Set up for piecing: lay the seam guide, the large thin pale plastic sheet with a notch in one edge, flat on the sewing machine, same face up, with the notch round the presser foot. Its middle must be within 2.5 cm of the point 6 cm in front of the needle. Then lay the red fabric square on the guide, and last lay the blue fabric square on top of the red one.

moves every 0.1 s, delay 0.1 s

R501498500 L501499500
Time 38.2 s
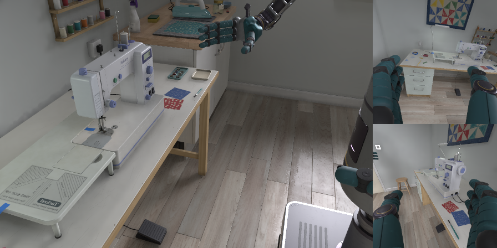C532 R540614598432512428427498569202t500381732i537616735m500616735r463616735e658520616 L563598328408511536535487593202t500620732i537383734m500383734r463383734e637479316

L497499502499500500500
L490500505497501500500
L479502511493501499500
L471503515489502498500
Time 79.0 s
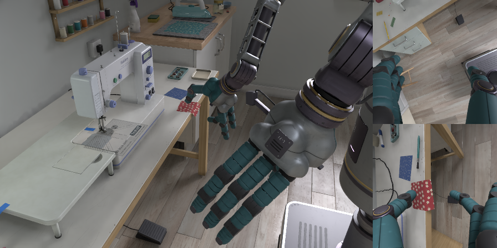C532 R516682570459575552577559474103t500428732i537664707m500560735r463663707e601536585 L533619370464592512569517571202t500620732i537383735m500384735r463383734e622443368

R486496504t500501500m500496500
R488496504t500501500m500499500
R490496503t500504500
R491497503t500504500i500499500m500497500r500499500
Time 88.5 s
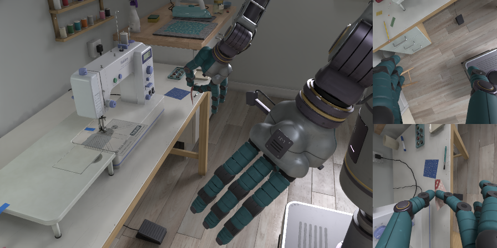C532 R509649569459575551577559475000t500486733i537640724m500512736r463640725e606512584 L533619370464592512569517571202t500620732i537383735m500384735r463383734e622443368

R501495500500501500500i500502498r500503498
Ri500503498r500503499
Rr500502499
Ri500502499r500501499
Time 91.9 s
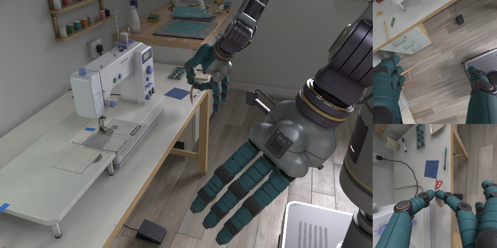C532 R509647569459575552576559474000t500486733i537645721m500513736r463644721e607510583 L533619370464592512569517571202t500620732i537383735m500384735r463383734e622443368

hold
hold
hold
hold
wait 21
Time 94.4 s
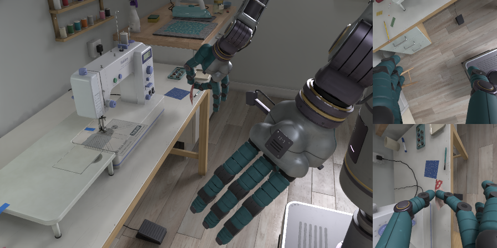C532 R509647569459575552576559474000t500486733i537645721m500513736r463644721e607510583 L533619370464592512569517571202t500620732i537383735m500384735r463383734e622443368

hold
hold
hold
hold
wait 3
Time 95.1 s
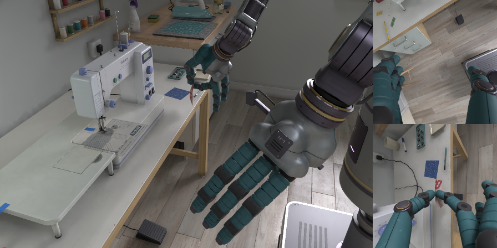C532 R509647569459575552576559474000t500486733i537645721m500513736r463644721e607510583 L533619370464592512569517571202t500620732i537383735m500384735r463383734e622443368

hold
hold
hold
R501492497501498499500
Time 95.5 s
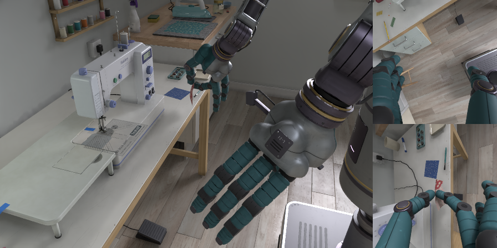C532 R509647569459575552576559474000t500486733i537645721m500513736r463644721e607510583 L533619370464592512569517571202t500620732i537383735m500384735r463383734e622443368

R501486493501496498500
R499478486502494497500
R497475479503492496500
R494474469504489495500
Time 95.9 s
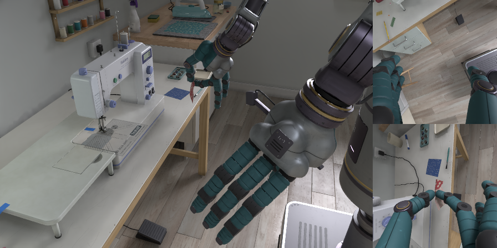C532 R509641565458575551580557481000t500486733i537645721m500513736r463644721e607506581 L533619370464592512569517571202t500620732i537383735m500384735r463383734e622443368

R492477464505486494500e491488483
R490480460506484493500e489491482
R489484460506484492500
R488487461505484492500
